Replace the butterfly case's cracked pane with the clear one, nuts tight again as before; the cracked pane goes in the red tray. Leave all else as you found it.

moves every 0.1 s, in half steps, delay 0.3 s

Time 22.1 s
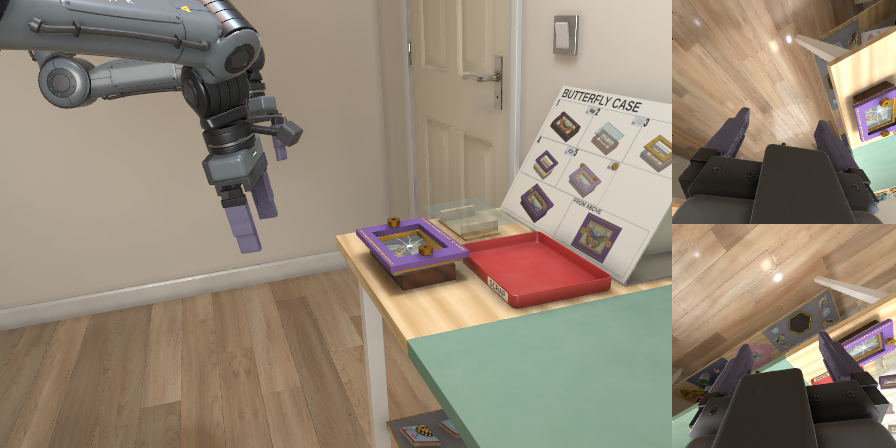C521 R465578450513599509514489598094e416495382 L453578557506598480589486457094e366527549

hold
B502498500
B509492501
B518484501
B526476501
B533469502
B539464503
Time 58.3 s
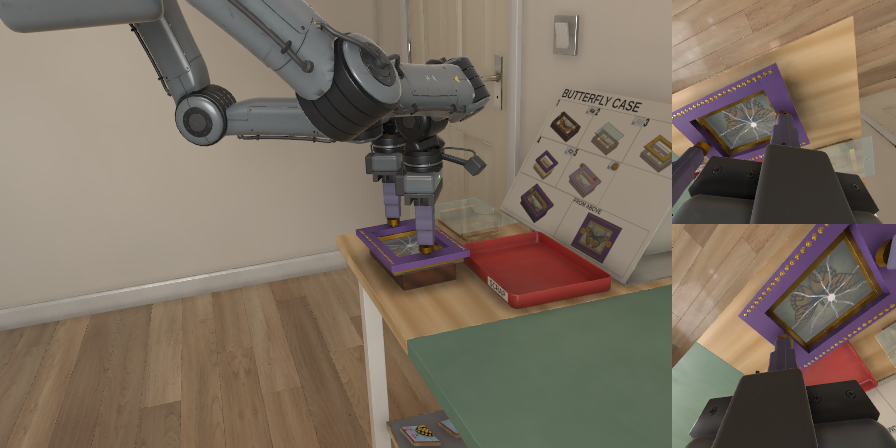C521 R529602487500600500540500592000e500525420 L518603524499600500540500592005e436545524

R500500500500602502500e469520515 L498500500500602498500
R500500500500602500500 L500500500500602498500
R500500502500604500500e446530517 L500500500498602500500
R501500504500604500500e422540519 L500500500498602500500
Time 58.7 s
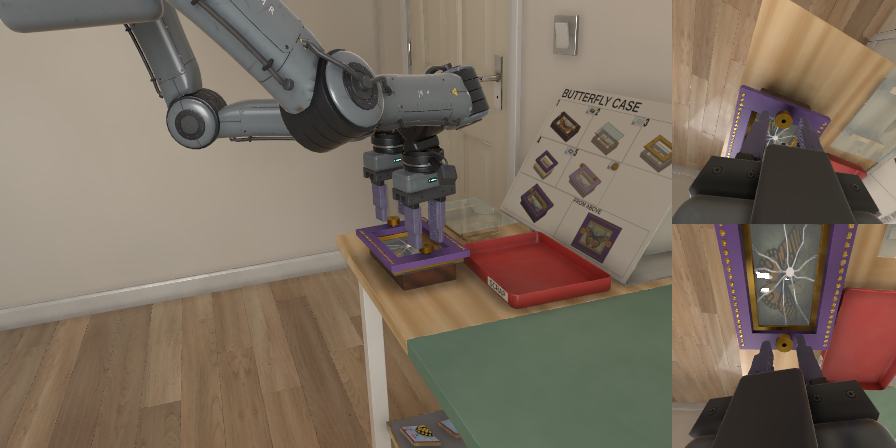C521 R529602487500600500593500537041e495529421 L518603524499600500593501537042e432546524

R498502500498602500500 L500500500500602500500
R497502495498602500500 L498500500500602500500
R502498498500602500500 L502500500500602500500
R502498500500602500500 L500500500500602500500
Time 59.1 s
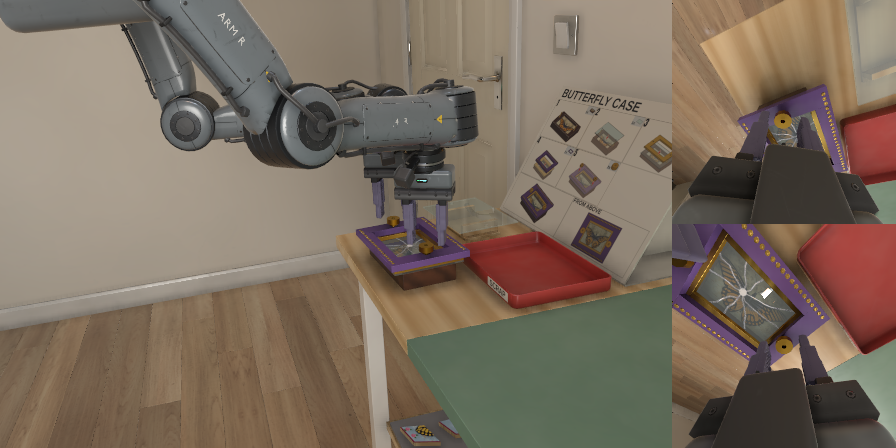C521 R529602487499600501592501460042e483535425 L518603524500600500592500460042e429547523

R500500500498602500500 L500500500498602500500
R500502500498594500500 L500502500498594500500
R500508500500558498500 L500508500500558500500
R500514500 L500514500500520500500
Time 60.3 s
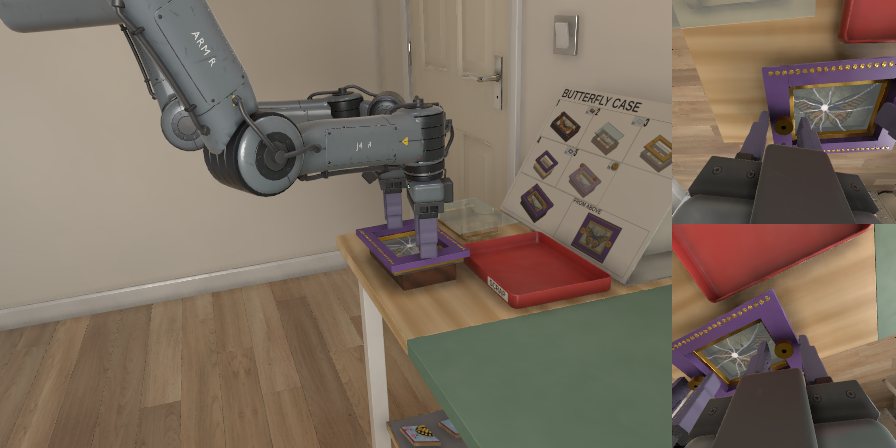C521 R529606487499600500501500400042e471541423 L518606524500600500501500400042e428547522

L500500500
L500500500500500500474
hold
R500500500500500500469
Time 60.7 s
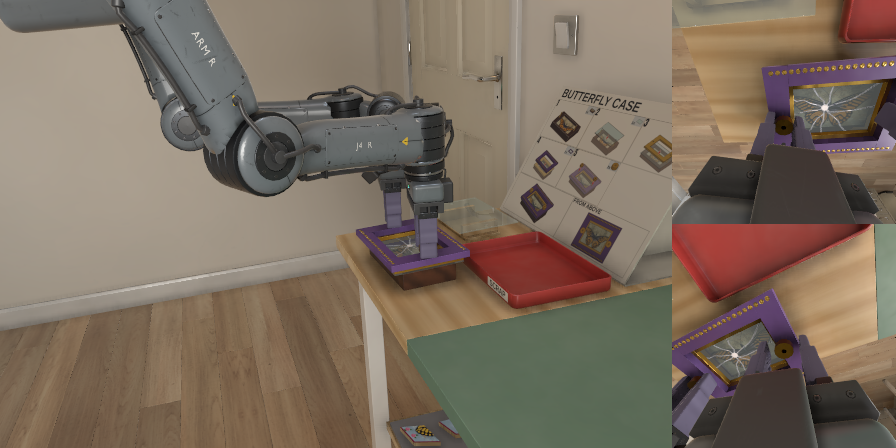C521 R529606487499600500501500400042e471541423 L518606524500600500501500400025e428547522

hold
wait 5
R500500500500456500500 L500500500500456500500
R500500500500412500500 L500500500500412500500
R500500500500394500500 L502500500500396500500
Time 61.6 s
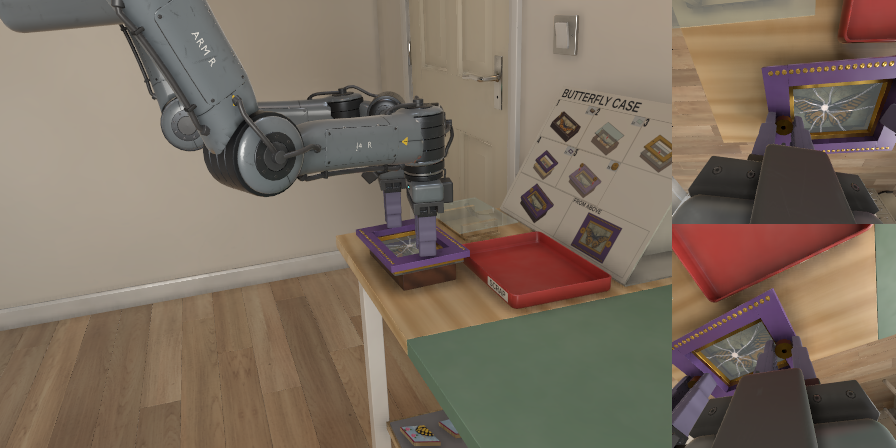C521 R529606487499600500501500400024e471541423 L518606524500600500501500400025e428547522

R500500500500394500500 L502498500500394500500
R500500502500396500500e544480502 L502498498500396500500
R495498503500394502500 L505498497500396500500
R495498507502394502500 L505498495500396500500
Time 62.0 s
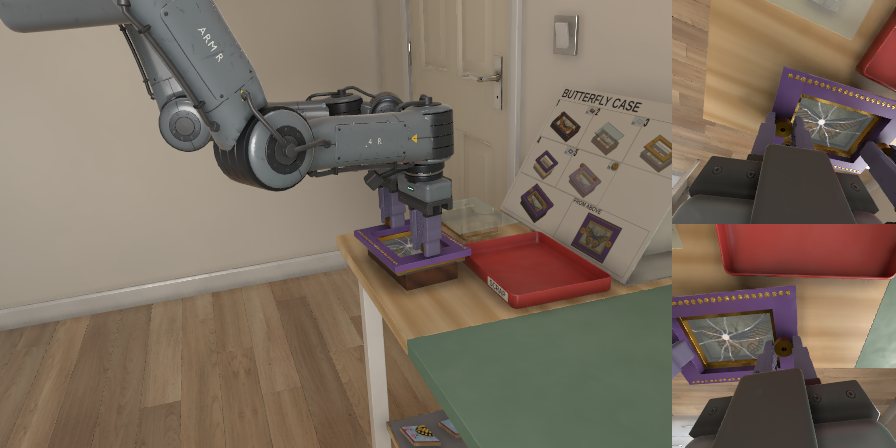C521 R529606486500600500551500414025e475540423 L518606524500600500550500414025e428547522

R494498509502396502500 L505498493500396500500
R492498509502394502500 L505498493502394498500
R497498506502394500500 L503498496502394500500
R498498502502394502500 L504498499500394500500
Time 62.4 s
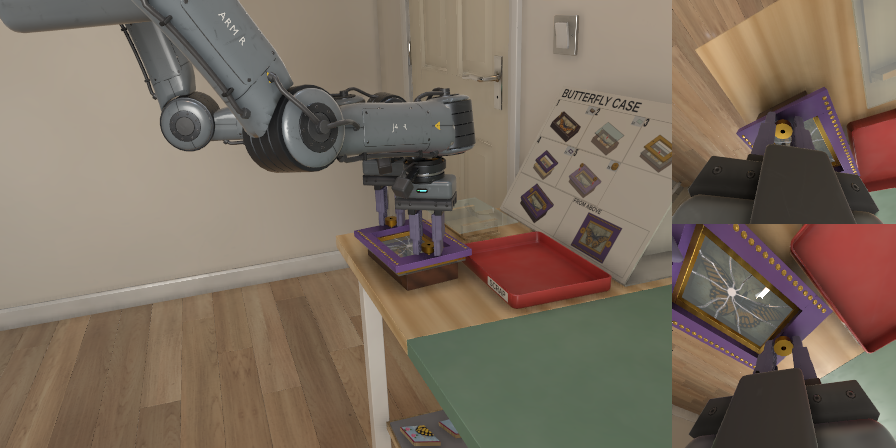C521 R530606486500600499596500474025e484535422 L518607525499600500597501474026e429547522

R498498500500394502500 L504498499500396498500
R500498502500396500500 L502498498502396500500
R496500501502394500500 L502498502502394500500e523494498
R498500500502396500500 L504498503502396500500
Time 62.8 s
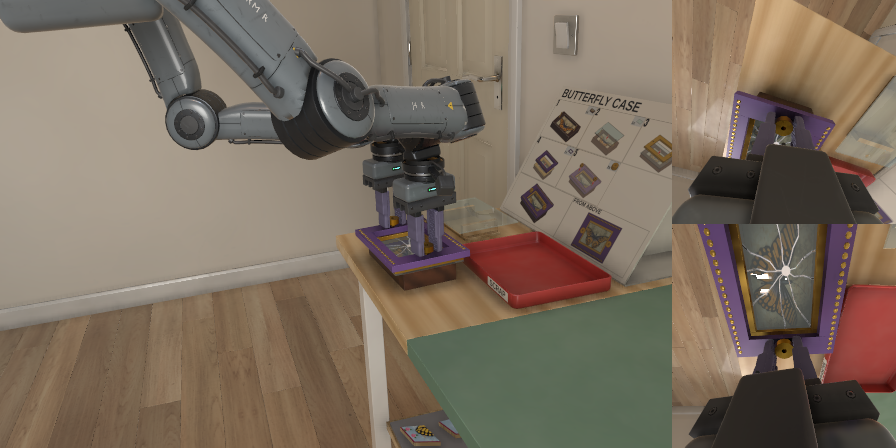C521 R529606487500600500586500551025e493530421 L518606524499600500586501551025e432546521

R500498498500404500500 L502498500500404500500
R500492498498438500500 L504490503500438500500
R500484498500478500500 L502484502502478500500e502500523
R500480502 L501480504e493502529
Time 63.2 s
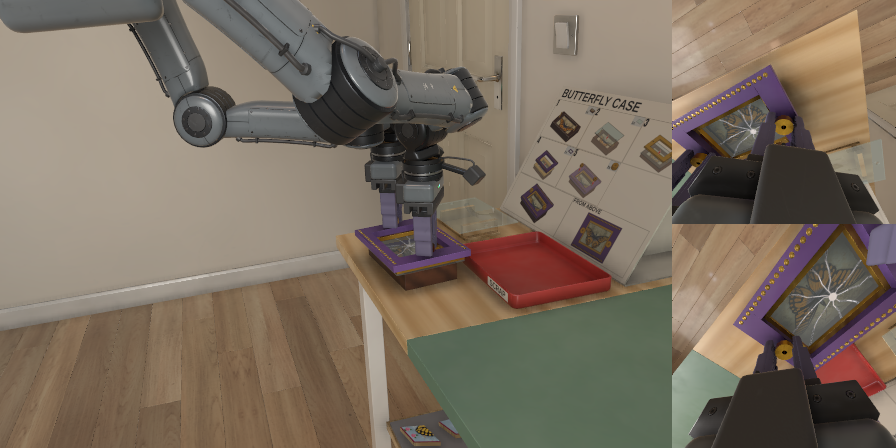C521 R529606487500600501526499597025e500525419 L518606524499600500526501597026e437545520

R502482500 L502482502e494502523
R504488501
hold
L500496500
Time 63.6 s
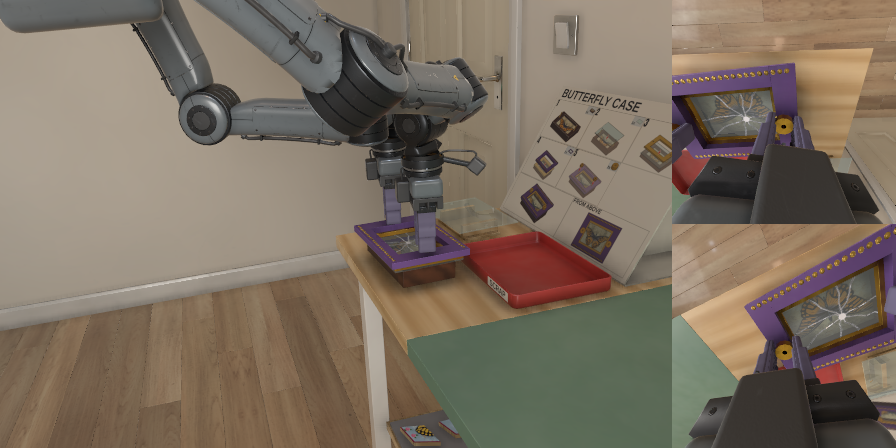C521 R528604487499600501498499600024e502523419 L518604524499600500498500600025e438544522

hold
R500500498 L498500502
R500500490500510500500 L494500509500510500500
R500498478500520500500 L488500520500520500500
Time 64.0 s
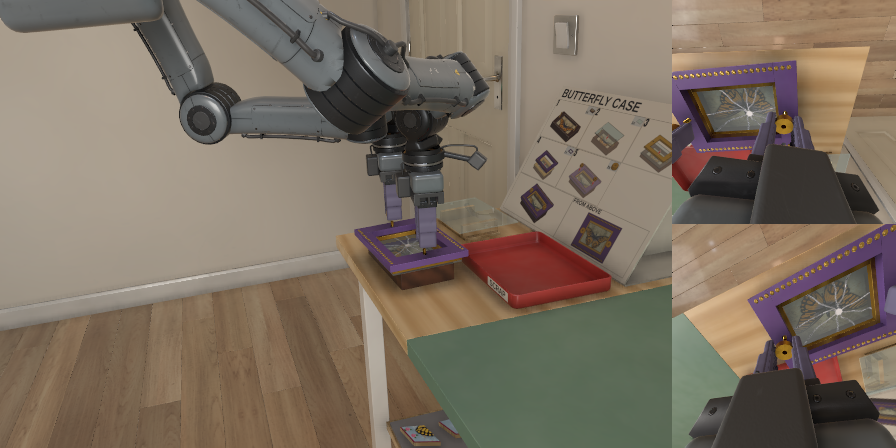C521 R529602487500600500499500600024e503523419 L519602524500600500499500600025e438544524

R500498465500528500500e503504470 L482498531500528500500
R501498460498534500500e515494460 L479496537500534500500
R502498456500536502500e520488457 L479498539500536500500
R502498456500538502500e516488454 L479498539500536500500
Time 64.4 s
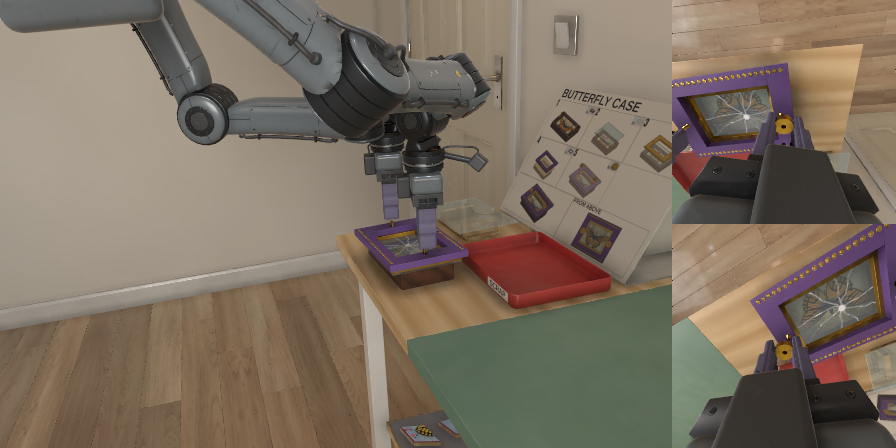C521 R529602484500600500506500600024e502524417 L517602527500600500506500600025e436545525

R503500458500538500500e516486458 L479500537500538500500
R502506466500536500500e516486464 L480504533500538500500
R501516474500536500500e515486474 L486516524500536500500
R501526484500538500500e511488486 L491526515500536500500
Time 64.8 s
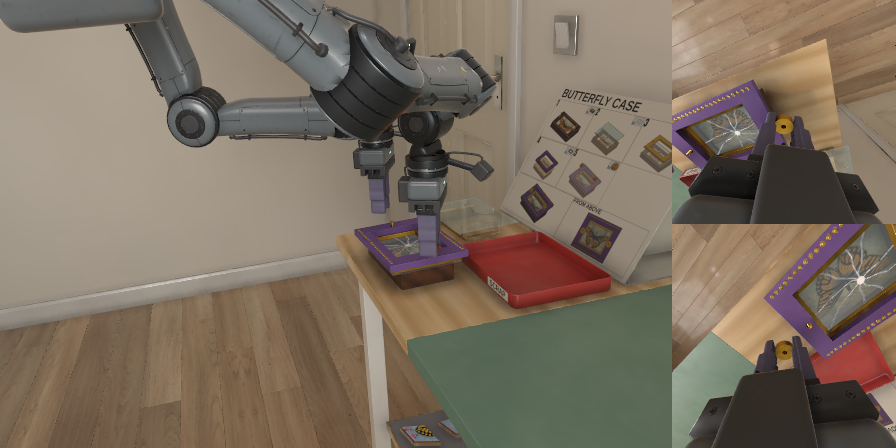C521 R529602475500600500533500594024e505522407 L512602535500600500532500595025e430546529

R501536492500538500500e498500498 L497536506500538500500
R501542496500538500500 L497542504500538500500
R498542500500536500500 L498544500500536498500
R500542502500536500500 L500544500500536498500
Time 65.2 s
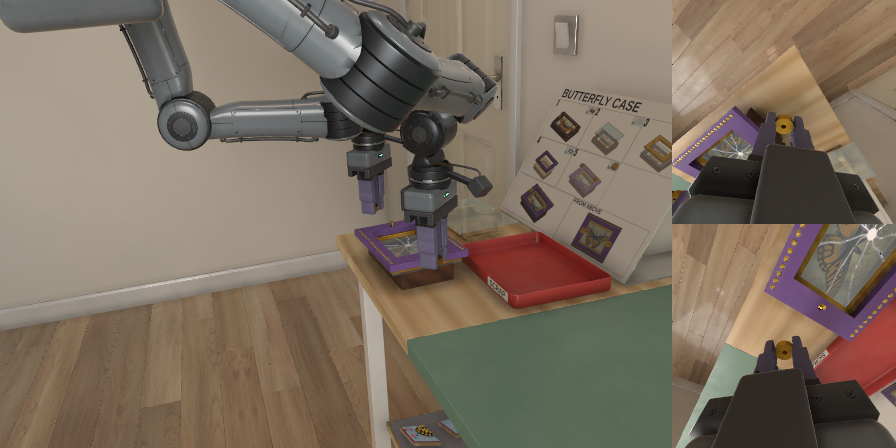C521 R529605469500600500558500581024e508519401 L509605540499600500558500581025e426547526

R502536502500532500500 L502538500500532500500
R500530500500524500500 L502530500500524500500
R500524500500514498500 L500524500500514500500
R500520500500506498518 L500518500500506500518
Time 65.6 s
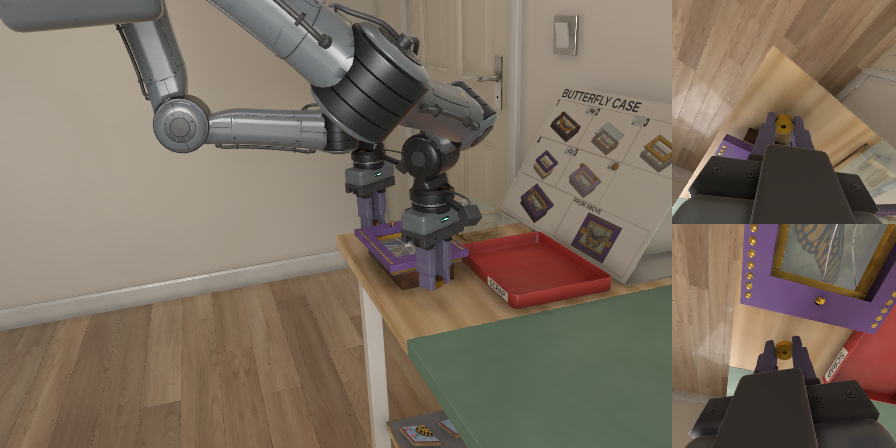C521 R529614469499600500579501562024e505522403 L509615541500600500579500562025e426547520

R500510500 L500510500
hold
hold
hold
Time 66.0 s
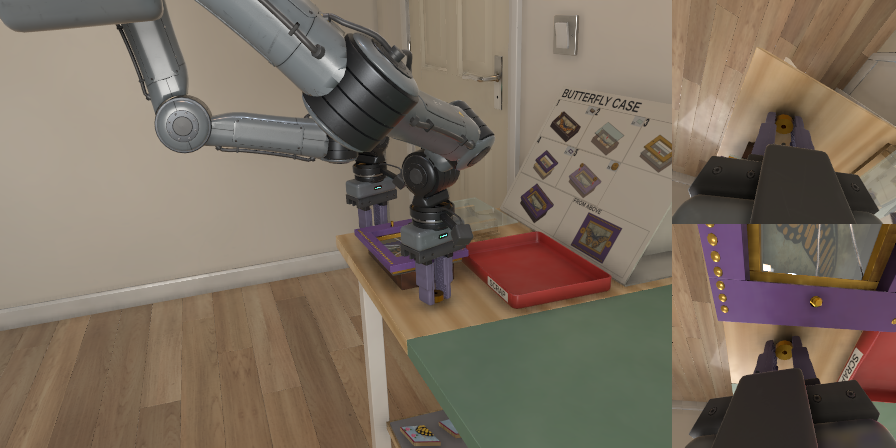C521 R529620469500600500586500551024e503525404 L509621541499600500586501551025e427547518

hold
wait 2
R500500500500546500503 L500474500
R500500502500592500500 L500450500
R498500502500608502500 L500448502
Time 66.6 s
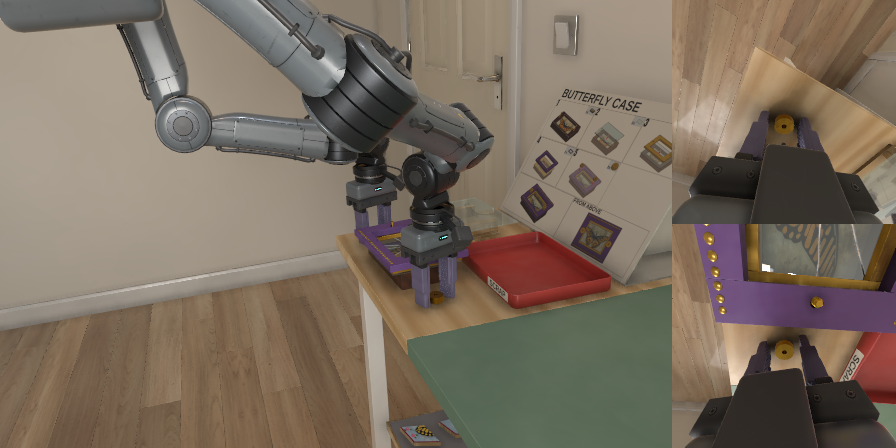C521 R529621469500600500586500551042e503525404 L509621541500600500586500551043e427547517

R500500500500608500500 L500458502500508500480
R500502498500608500500 L500476500500542500500
R500498500500602500500 L498494500500580500500
R500482500503570494500 L498500500500596500500
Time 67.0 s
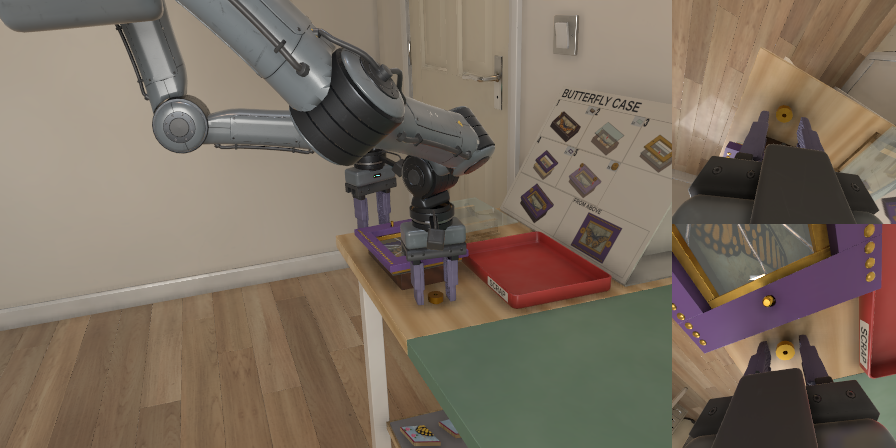C521 R529620469500600500600500499042e498529404 L509613541500600500586500551043e425547521

R504464501504538491500 L502500500500598500500
R506448499504526487500 L502500498498598500500
R506436503507528483500 L500500500498598500500
R501436506509530481500 L498500500500600500500
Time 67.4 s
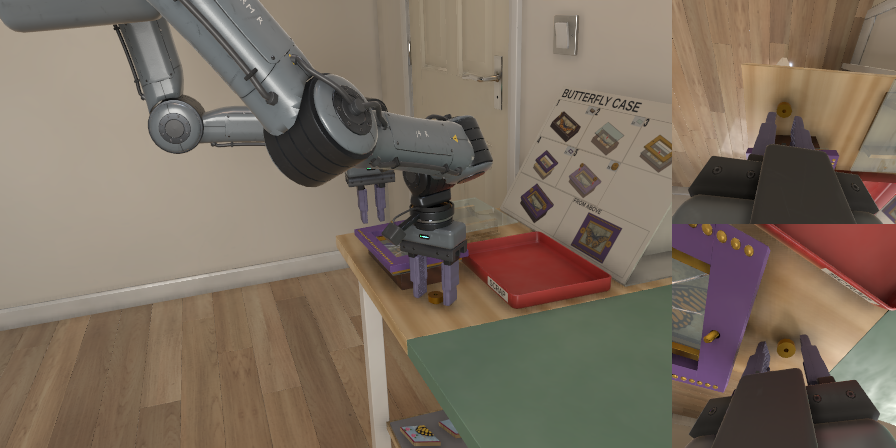C521 R529619469501600501575500434045e491534403 L509610541500600501600500503023e422548523

R502442513509530481500 L498500500500600500500
R501458529511530484500e485508495 L500500500500598500500
R496472546513528484500e494504497 L502500500500598500500
R492486555513528484500e504498499 L502500502500598500500
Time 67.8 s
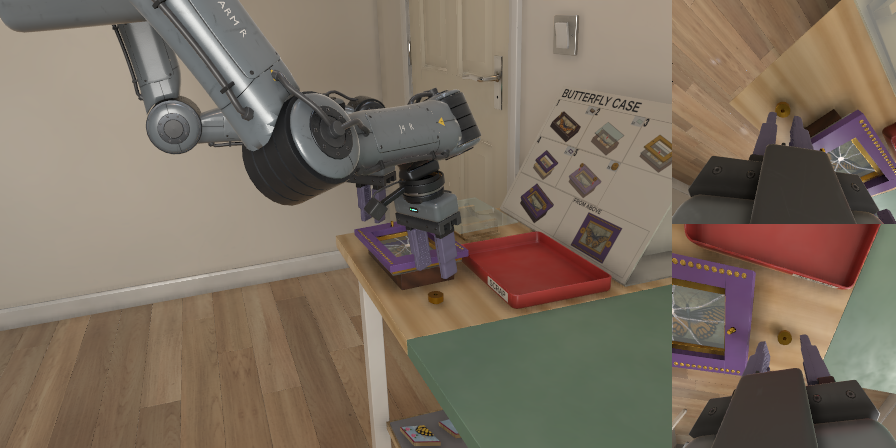C521 R530606469514599505559495419045e486537398 L509610541500600500574500433023e420548523

R491496561513526484500 L500500500500598500500
R493504550510520488500 L500500500500598500500
R496508532507512493500 L500500500498598500500
R500506514 L500500500498598500500
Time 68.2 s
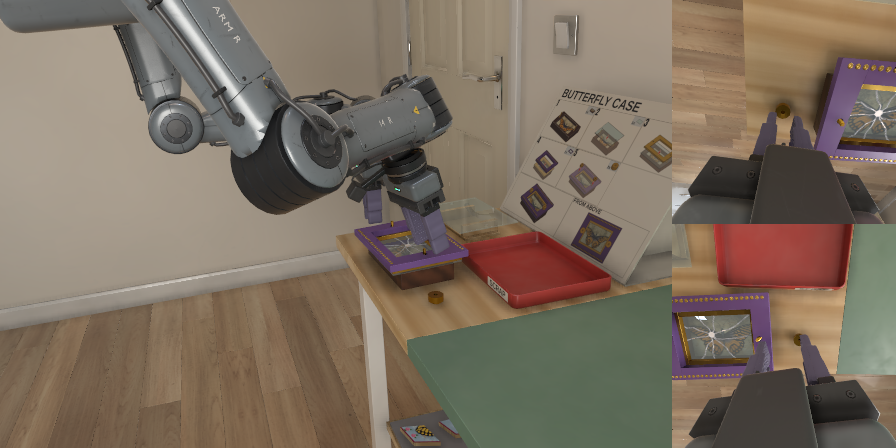C521 R530599476526596508541496409045e484538397 L509610541500600500518500402023e421548524

R499502504 L502500498500598500500
L500500500500598500500
L500500502500592500500
L500500500500556500500
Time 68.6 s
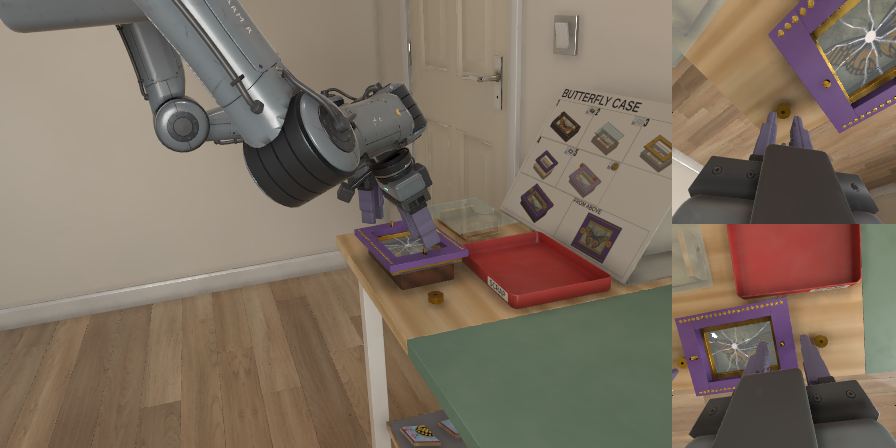C521 R529600486535593510528500404045e487537399 L509610541500600500437500422023e423547524

L500500500500518500500
L500500498500502500500
hold
R500504500
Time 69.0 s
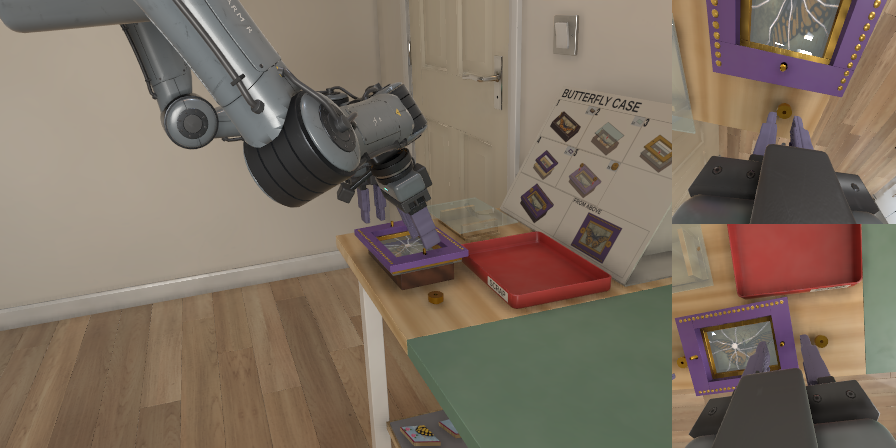C521 R529600486535593510528500404045e487537398 L509610541500600500404500473023e426547527

R500522500
R498542500
R500540498
R500528498
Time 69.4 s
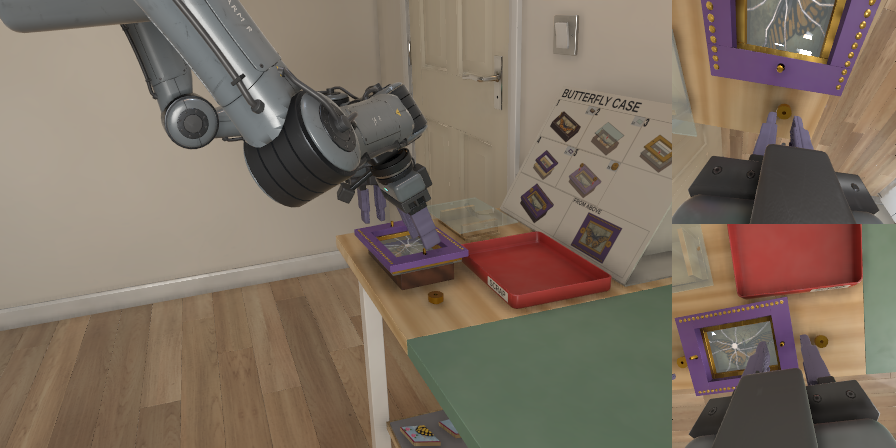C521 R529601486534593510529500404045e487536398 L509610541500600500403500474023e426547527

R500514500
hold
hold
R500500500500502500460
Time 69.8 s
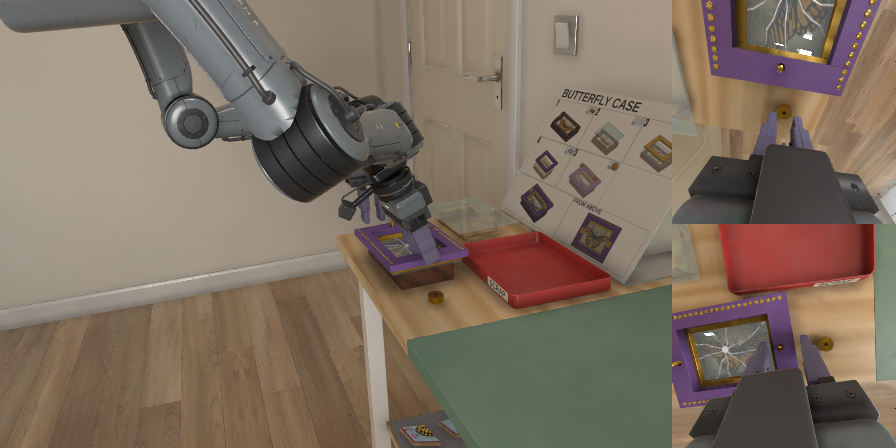C521 R529608486534593510529500404045e489535398 L509610541500600500403500474023e426547527

R500500500500502500460
R500500500500500500460
hold
R500500500500500500461
hold
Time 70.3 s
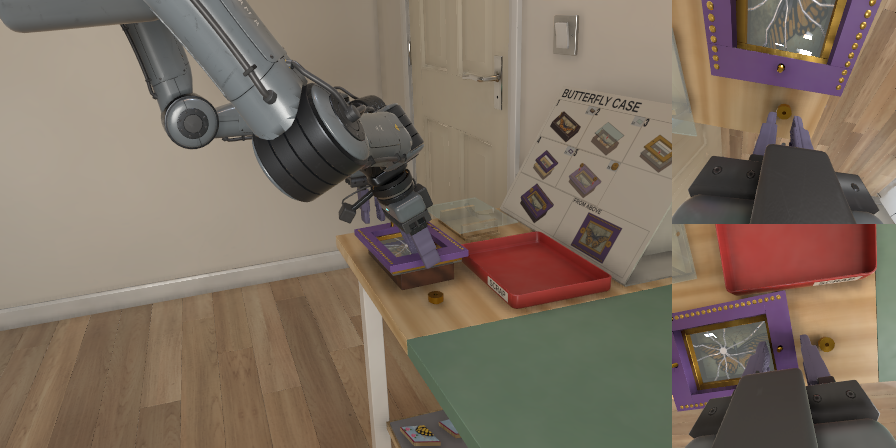C521 R529609486535593510528500404045e489535398 L509610541500600500403500474023e426547527

hold
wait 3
R500474500 L492500497503500492500
R501448496 L485498491505500481500
R502442480e482510485 L478500488509500473500
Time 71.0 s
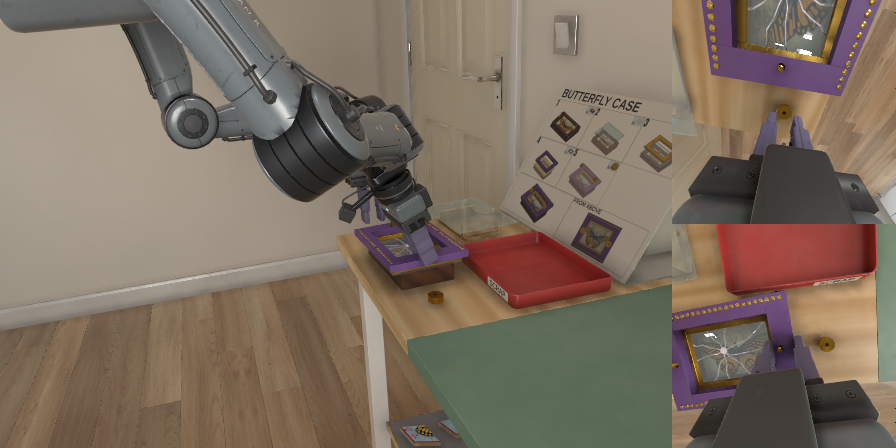C521 R529609486535593510528500404029e489535398 L509610541500600500403500474023e426547527

R508450457 L476500484510500467500
R519470428500502500500 L475498479511500463500
R523494407500504500500 L474498477509500463500
R524504399500504500500 L474498477508500465500
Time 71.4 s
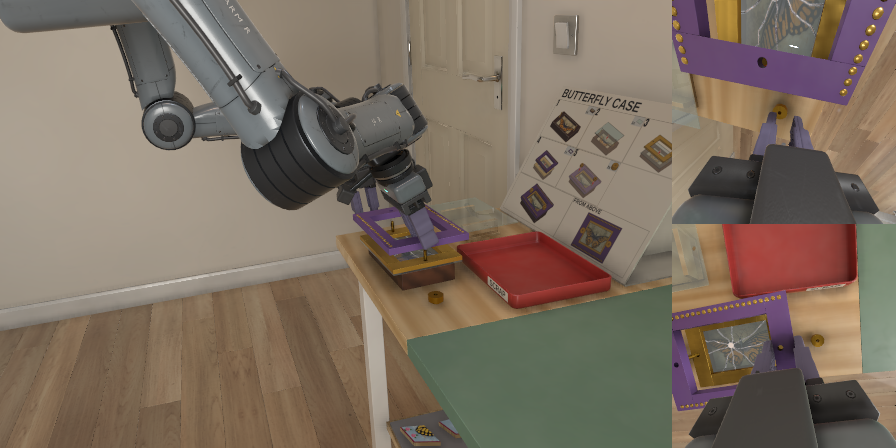C521 R529599483535593510528500404029e487537397 L506609539516599505405517474023e415547534

R523504403e496480420 L475496479508500467500
R523504407500502500500 L475496483508500467500
R523504405500504500500 L474496485508500465500
R522506400500504500500 L472496485510500465500
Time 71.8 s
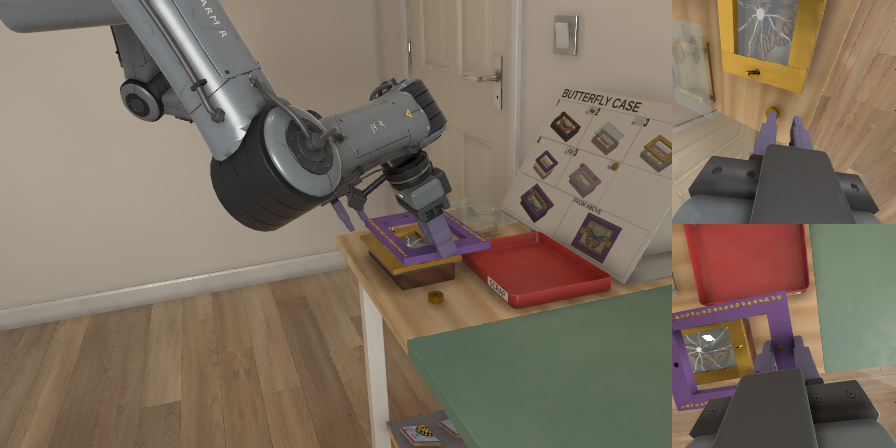C521 R534597463535593509526500403029e482537383 L500609534541590512413543476023e400537562

R522504398500504500500 L473494483510498465500
R524508397e492456421 L479496480511498463500
R524512397502502500500e493452426 L485498479513498464500
R520532408500504500500e488462443 L494502477513498464500
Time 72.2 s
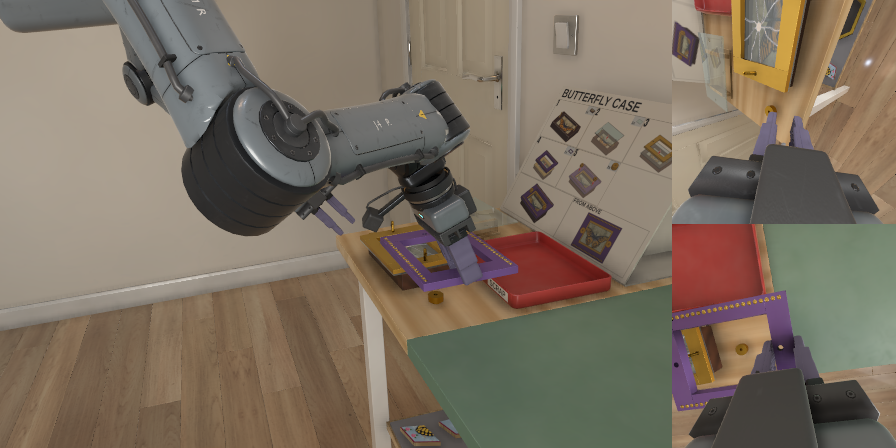C521 R538598441535593508524500403029e480531366 L494608530563576517426565480023e398530572

R515562429 L503506474511498463500
R509578459 L508510475511498463500
R505574483 L513512472511498463500
R501558496 L518512469511500463500
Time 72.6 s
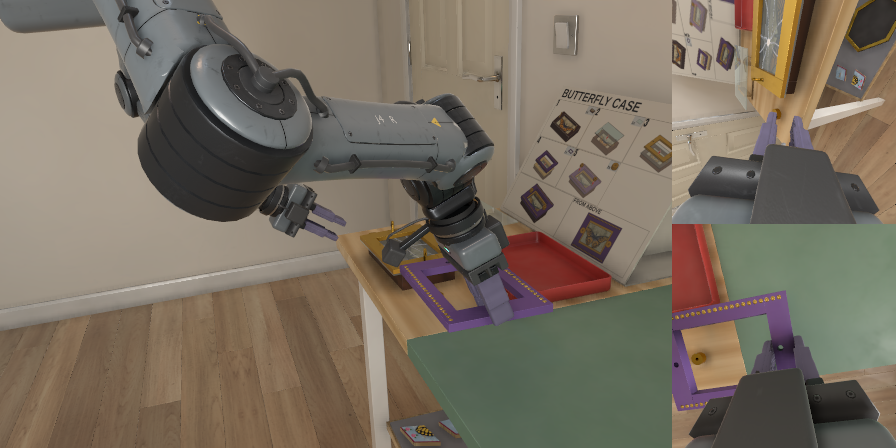C521 R543604420535593507521500402029e478522351 L492608525581554523447584486023e395535563

R500536502 L520512469511500463500
R500518502 L520510469511500463500e520528398
R500506500 L518510469510500465500e523522384
L510512475507500473500e529516393
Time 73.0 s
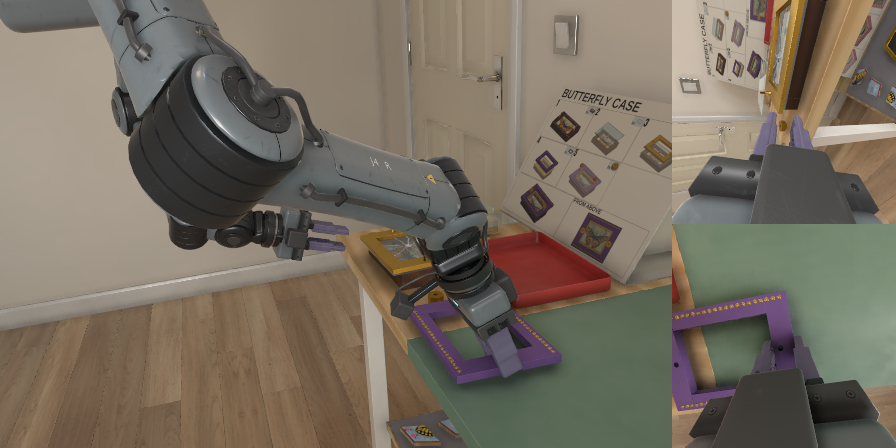C521 R544618416535593507521500402029e476523352 L494610519592528527473596493023e397543548

R498500500500500500516 L505510481505500481500e532506412
L502506490504500489500e524502443
hold
L500500502
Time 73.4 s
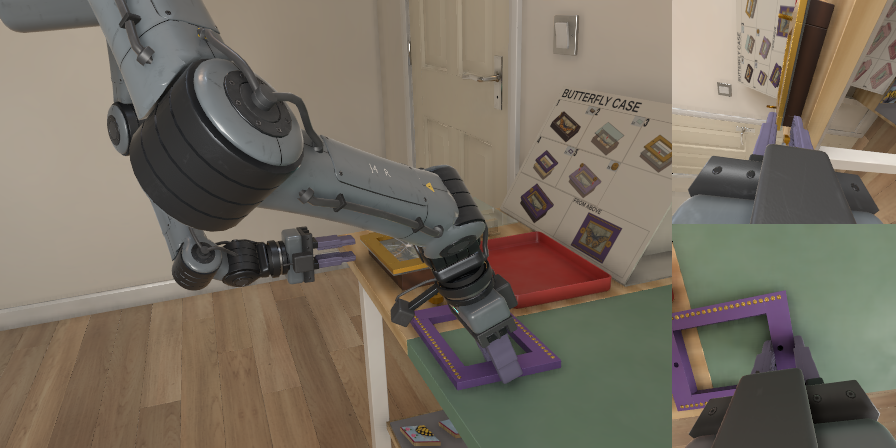C521 R544620416535593508521500402029e476524353 L498612513596505528495600498023e403548524

hold
hold
hold
hold
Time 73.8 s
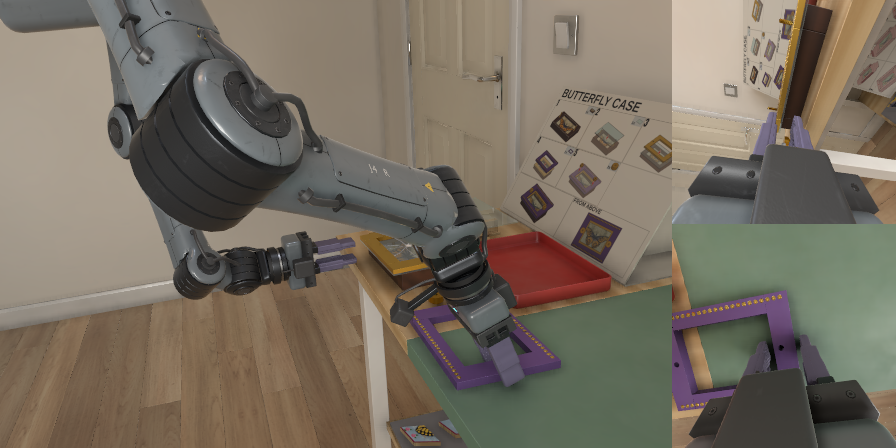C521 R544620416535593508521500402045e476524352 L498613512596500528500600500023e406548517

R498480510
R497454520
R495432530500498500500
R491422539e510494500
R488432557500498500500e515508519
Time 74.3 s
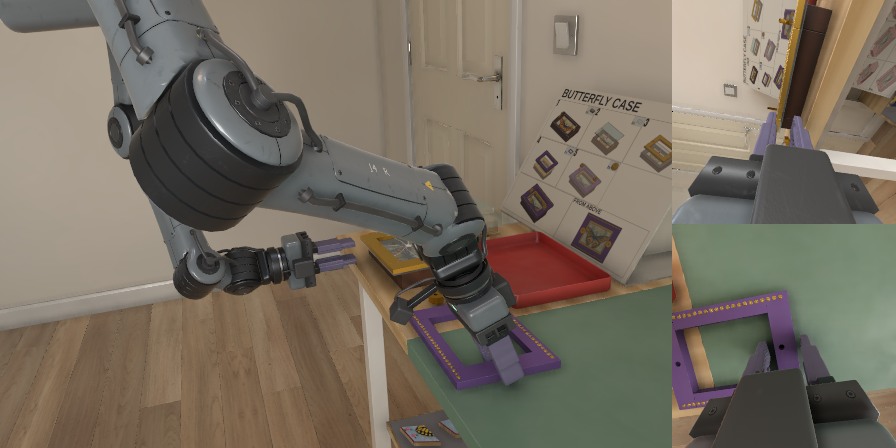C521 R543618417535593508521500402045e476524352 L498613512596500528500600500023e406548517

R485450574500498500500e515524541
R480472588500498500500
R479490596500498500500
R477500595500498500500
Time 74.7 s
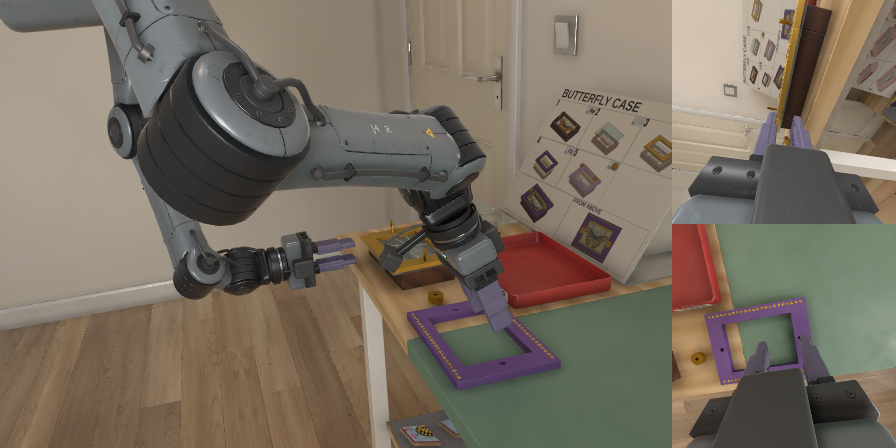C521 R541603426535593508523500403045e477524353 L498613511596500528500600500023e406548517

R477500595500498500500
R479500596500498500500
R479500596500498500500e515520574
R477500595500496500500e518514572
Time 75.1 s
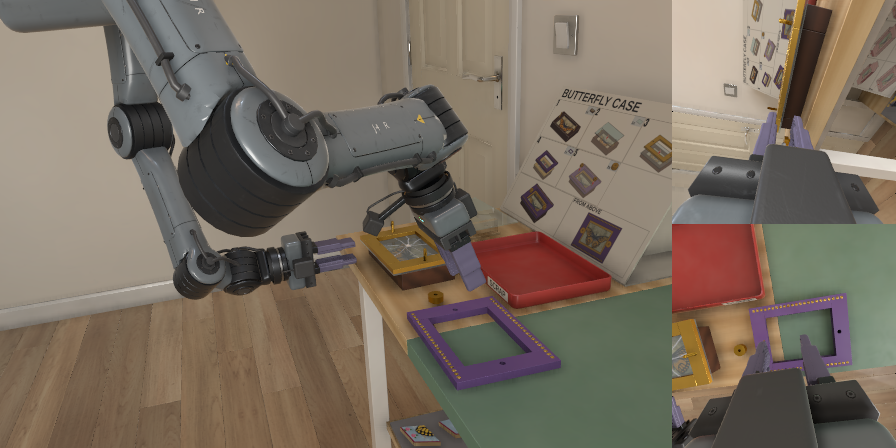C521 R537599446535593509524500403045e480532367 L498613512596500528500600500023e406548517

R479498596e516510572
R478500592
R479500586500498500500
R485506562
